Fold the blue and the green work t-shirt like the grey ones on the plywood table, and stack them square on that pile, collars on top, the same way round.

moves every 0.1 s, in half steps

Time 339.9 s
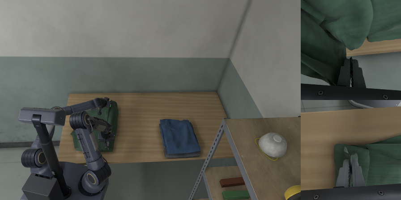C545 R453886515499599510401500487003e427766468 L449883623537562569412500547003e367832535

B507478500
B511466500
B515456500
R503500497 B518448500
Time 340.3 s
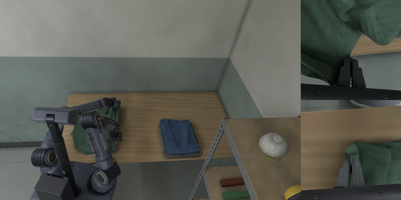C545 R469886517499599510401500487003e441766470 L466883625537562569412500547003e381832536

B519443500
B520439500
B521437500
B520440500
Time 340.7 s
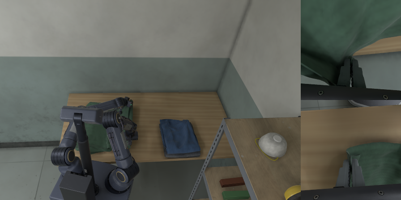C545 R497886520498599510401500487003e468766473 L493884628537562569412500547003e407832540

B519443500
B518447500
B516455499
B512465499
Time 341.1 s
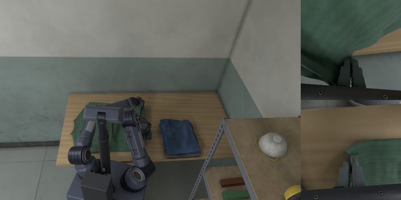C545 R517886523498599510401499487003e492766476 L514884631536563569412500547003e431832543

B508475500
B504487501
hold
hold
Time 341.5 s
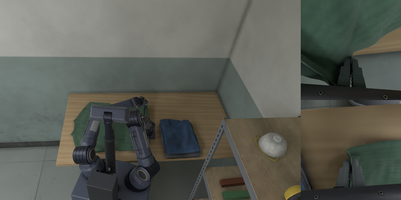C545 R524886524498599510401500487003e499766477 L520884631536562569412500547003e438832544

hold
hold
hold
hold
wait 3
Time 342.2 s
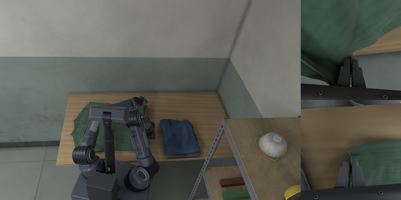C545 R524886524498599510401500487003e499766477 L520884632537562569412500547003e438832544

R507502499 L504502499
R513506499 L508506500500502500500
R520512500497500500500 L516510502
R524514502 L518512502500502500500
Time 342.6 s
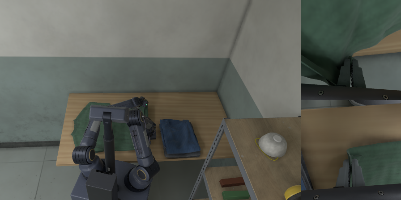C545 R526888524498600509401500487003e500767479 L522885632537563569412500548003e440834543

R527518502496502499500 L521516502501504499500
R530520502496502499500 L521520502
R531522503496500499500 L523520503500504500500
R531522500496500499500 L524522502500504500500
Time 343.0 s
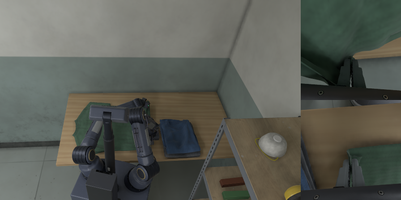C545 R533892525499600506401500487003e504769486 L526890633539562568413500550003e446838542

R530522502496500499500 L524522502
R527524502494500500500 L521524502501504499500
R525524500494500500500 L521522502
R523520500496500499500 L517520500500502500500
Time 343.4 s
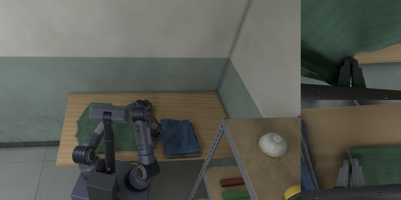C545 R538897526499600502401500487003e508773493 L531895634541562567415500552003e453844540

R517516500496500499500 L516514499501502501500
R511514500 L510512499501502501500
hold
hold
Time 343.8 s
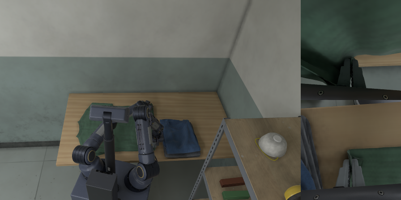C545 R541900526500600500401500487003e510776496 L534898634541562567415500553003e458847538

R500498497
hold
hold
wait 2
L496498496
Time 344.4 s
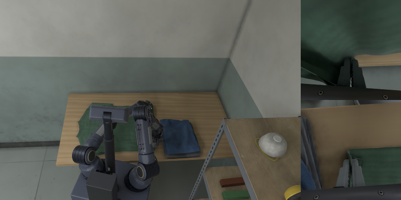C545 R541900526500600500401500487003e510776496 L534898634541562567415500553003e458847538

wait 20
L499498496500500500532
hold
hold
hold
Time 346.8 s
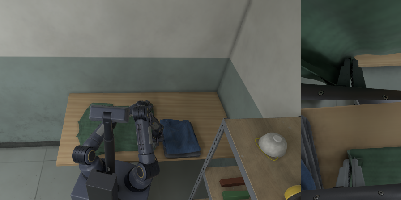C545 R541900526500600500401500487003e510776496 L534898634541562567415500553003e457847538

hold
hold
hold
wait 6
L503494497
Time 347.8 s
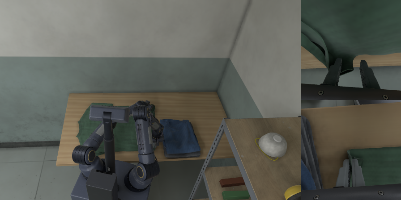C545 R541900526500600500401500487003e510776496 L534898634541562567415500553035e457847538

L511492497501502499500
L521490496501504499500
L528486495501506499500
L524476490501504499500
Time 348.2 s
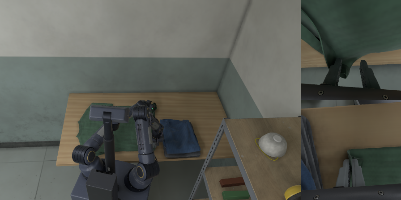C545 R541900526500600500401500487003e510776496 L538896634544561566417500555035e464848535

L514466486
L502456484
L497454483499498499500
L492456483497498500500
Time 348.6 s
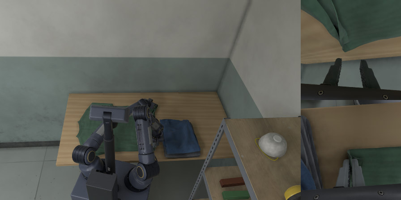C545 R541900526500600500401500487003e510776496 L540888632544561566417500555035e459842538

L490458481497496503500
L486462483497496503500
L487464484496496501500
L487470487497496503500
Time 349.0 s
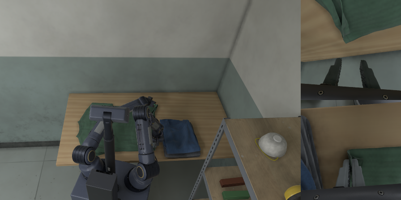C545 R541900526500600500401500487003e510776496 L538880629541563566415500553035e454834540

L490478487497496503500
L492484491
hold
hold
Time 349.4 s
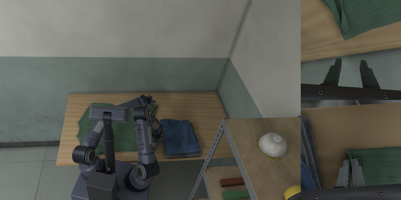C545 R541900526500600500401500487003e510776496 L536877628539565565414500551035e452831540

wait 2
L500498497
L501498499
hold
L500498497
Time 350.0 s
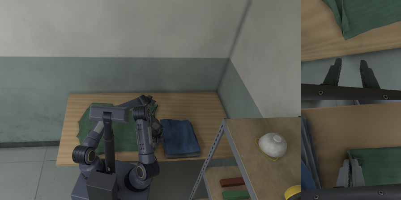C545 R541900526500600500401500487003e510776496 L537877628539565565414500551035e453832540

hold
hold
L485488490497496500481
L468480481494492503500
L448470472491490506500
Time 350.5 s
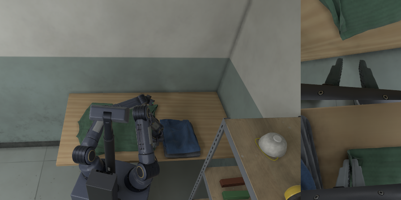C545 R541900526500600500401500487003e510776496 L532875625536567565412500548023e449829541

L437464467487488507500
L427460462484486507500
L420458458484486507500
L414460455483484508500
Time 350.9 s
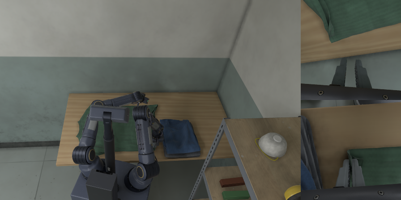C545 R541900526500600500401500487003e510776496 L516866617526575561408501539016e436818542

L410462453483484508500
L413468454482484507500
L410472453482484507500e435470488
L410478453482486507500e435474485
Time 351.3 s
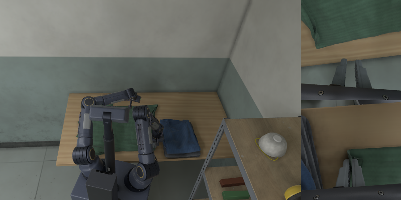C545 R541900526500600500401500487003e510776496 L498860608515583553404500528016e422808539

L406484452482486504500
L407492451482486504500
L409498452482486504500
L407500451483486503500
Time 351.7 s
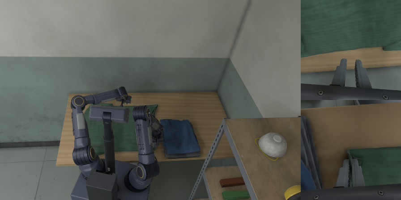C545 R541900526500600500401500487003e510776496 L478859598508590544402500518016e407802534

L407502451482484501500
L407504451482484501500
L409506452483486500500
L409508452484486501500e435492462
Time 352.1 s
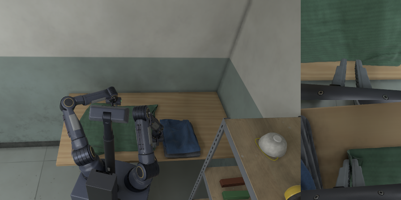C545 R541900526500600500401500487003e510776496 L458860588504594533400502507016e392797526

L412510452484486501500
L410512453483486500500
L412512455484486498500
L410514453486488500500
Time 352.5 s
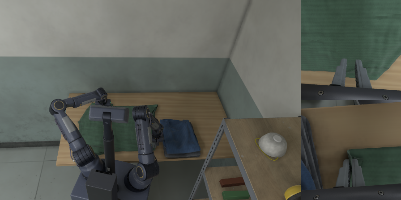C545 R541900526500600500401500487003e510776496 L439863578502597523400502496016e380795516

L409518455484488501500
L411520458484490501500
L410522459484490501500
L413526462487492501500
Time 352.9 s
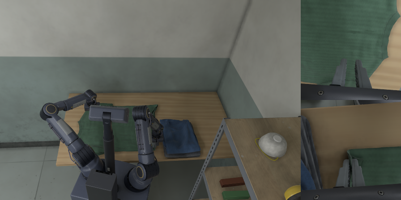C545 R541900526500600500401500487003e510776496 L419868569500599512401501488016e370794505

L416532465487494501500
L423546469487496501500
L432562474489498500500e466534485
Re490504504 L445568481492500500500e469540494
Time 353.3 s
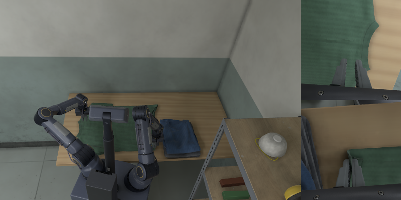C545 R541900526500600500401500487003e510776496 L403879564500600503401500486016e363797499

L456566484494502500500
L468552490497502500500
L477538491497500500500
L489520494
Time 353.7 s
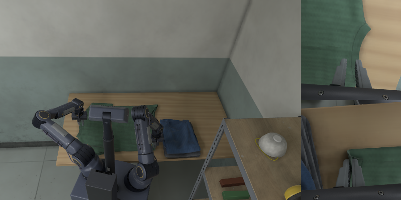C545 R541900526500600500401500487003e509776496 L396890562500600500401500487016e359804498

L497506497
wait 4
L503498500
hold
hold
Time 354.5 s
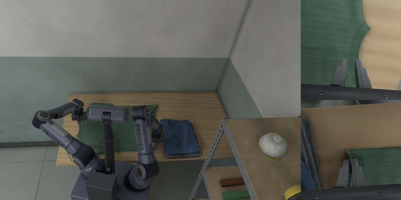C545 R541900526500600500401500487003e509776496 L396890562500600500401500487016e359804499

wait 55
L503498497
L506504497
L508510500
L513518502
